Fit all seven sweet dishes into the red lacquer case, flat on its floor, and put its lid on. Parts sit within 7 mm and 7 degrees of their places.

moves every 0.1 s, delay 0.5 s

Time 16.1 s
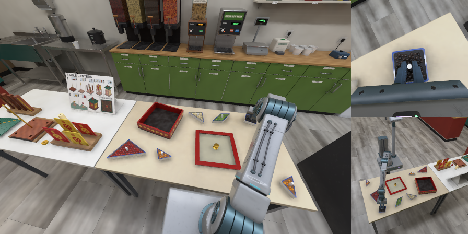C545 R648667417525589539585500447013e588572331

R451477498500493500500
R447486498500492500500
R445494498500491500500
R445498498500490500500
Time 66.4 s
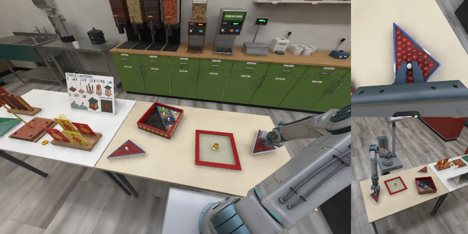C545 R643665362525589538584500446013e601544289

R451486516500498500500
R449493517
R448497517500498500500
R447499517500498500500
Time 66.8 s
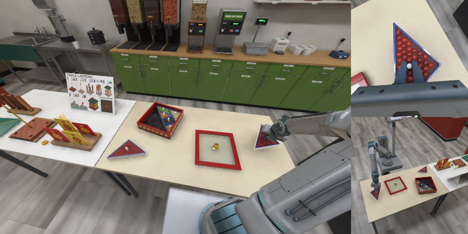C545 R637650364525589538584500446013e595537282

R448500517500498500500e474495517
R449501516500498500500
R449500516500498501500
R448500516500498501500
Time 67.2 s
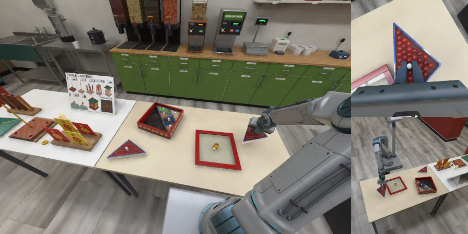C545 R616645371525589539585500447013e581531289

R449500517500498500500
R448500517
R448500516500498500500e482504514
R448500516e485505514
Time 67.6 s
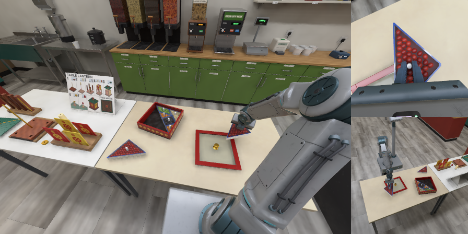C545 R595645378524589540587499450013e570529296

R449499516501498501500
R449499517501498500500
R448500516500498500500
R448500516500498500500
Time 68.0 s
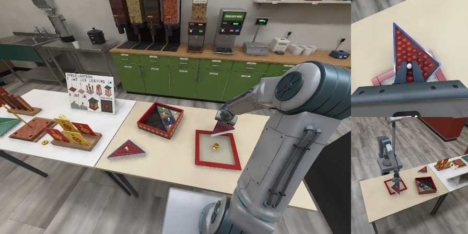C545 R573646386523589540588499452013e561530303

R449500517
R449499517501498500500e484512520
R448500516500498501500
R449500516500498501500
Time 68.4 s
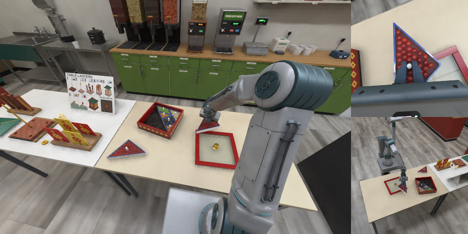C545 R551646393522589541589500454013e554532310

R449500516500498500500
R448499516501498500500
R449499517501498500500
R449499517500498500500e478522519
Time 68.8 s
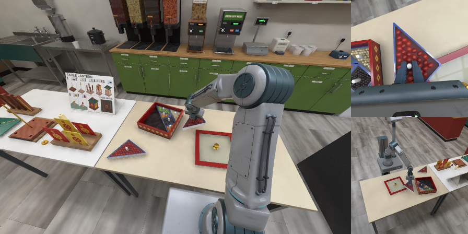C545 R530646401521589542590499456013e547538318

R449500516500498500500
R449500516500498501500
R449499516501498501500
R449499517501498500500
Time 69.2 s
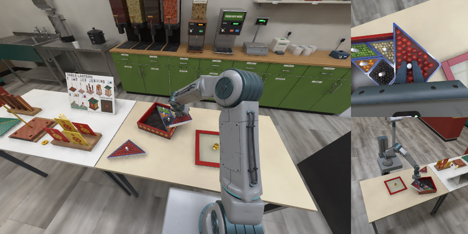C545 R508647408519589542591500459013e536545326

R449499517501498500500
R451500515
R457499514e469535511
R467499511e476530507
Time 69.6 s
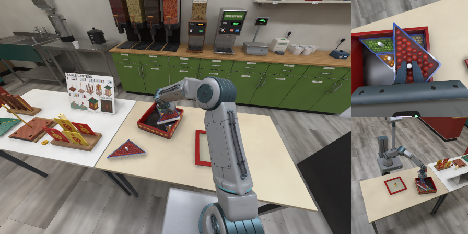C545 R486647416518589542592500461013e525555333

R479499508e482520503
R490498503
R497497501500499500500
hold
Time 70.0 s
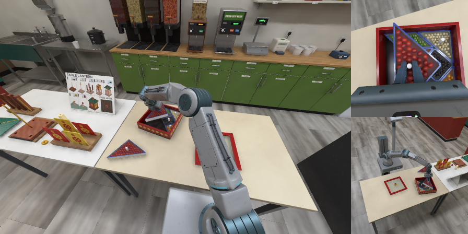C545 R463648423518589543593500463013e511569338

hold
R500501498
R500503498501500501500
R500505499
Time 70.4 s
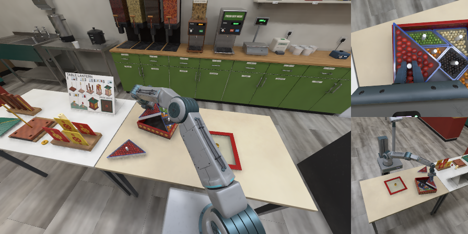C545 R457648426517589543593500463013e506575339

R500507499
R500509499
R500510499
R501510500
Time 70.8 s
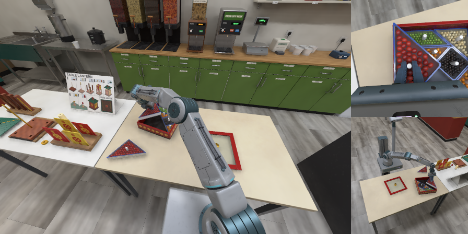C545 R457648425517589543593500464013e507574339

R501510500
R500510499
R500510499
R500510501
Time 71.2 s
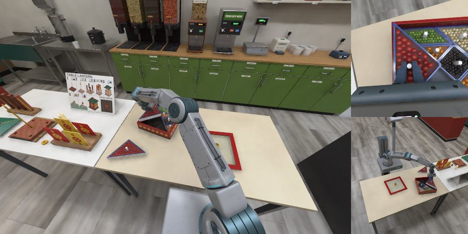C545 R457652425516589544593501464013e506576339

R500510502
R500509502
R500507501
R500506500
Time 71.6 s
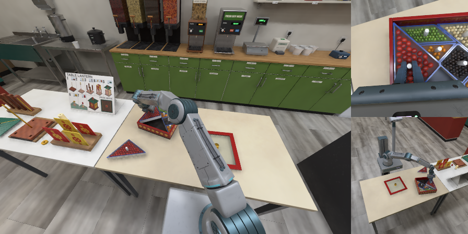C545 R457657425516589544593501464013e506578340

R500505500
R501502500
hold
R501500500
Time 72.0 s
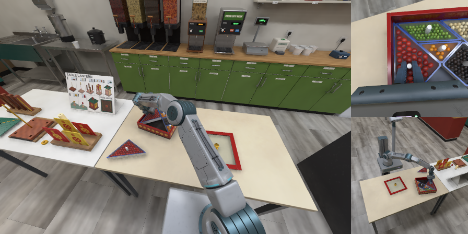C545 R457662426516589543593501464013e505581341

hold
R501501500500501500510
R501501500500501500508
hold
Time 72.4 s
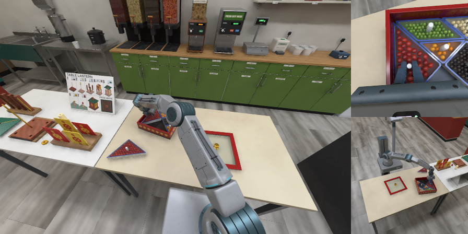C545 R457663426517588544593500464013e504582341

hold
R500498500
R500490500
R500481499500499500500
R498471495500498500500
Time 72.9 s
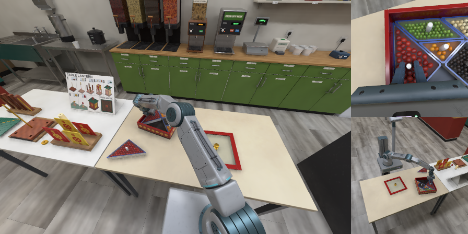C545 R457664426517588543593500463021e504582341

R496468490500496500514
R492473481500490500500e512471492
R488485473499485500500e515471492
R486494469499483500500e514474491
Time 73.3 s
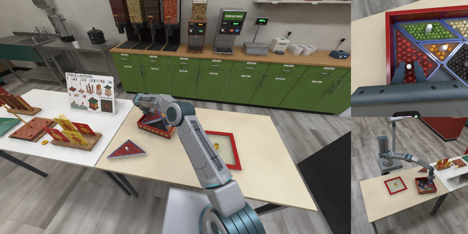C545 R457660426517588544593500463021e505580340

R485499468499482500500
R486502468499481500500
R487502469499482500500
R487503469499482500500
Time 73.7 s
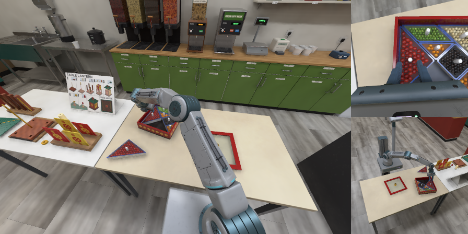C545 R454650419511589545597500476035e509569337

R485503468499482500500
R486503469500482500500
R487503469500482500500e508492497
R487503468499482500500
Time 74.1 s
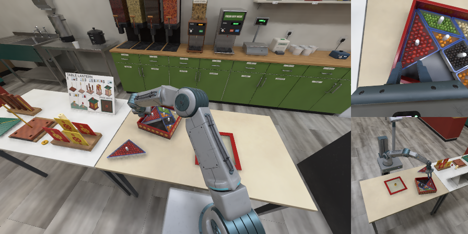C545 R448650406499589545600500503035e513560333

R487504469499482500500
R487503468499481500500
R486503468499481500500
R487503468499482499500
